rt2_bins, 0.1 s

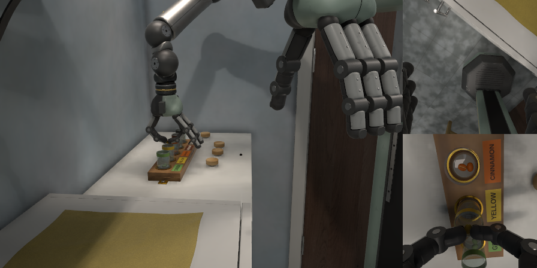R 386 -443 76, -1 -1 -100, -83 55 0, 3, tips 0 -13 128, 23 92 137, 0 8 131, -23 92 138. L 432 219 290, 0 0 -100, 0 -100 0, 126, tips 0 76 145, 23 -74 147, 0 -74 147, -23 -74 147. Base. Camera 711 522 360, -40 -88 -25, -91 41 -2

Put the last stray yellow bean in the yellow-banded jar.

0 128 128 127 128 128 128 255 128 128 128 128 128 128 128 128 128 128 128 128 128 128 128 128 128 128 0 128 128 128 128 128 128 128 128 128 128 128 128 128 128 128
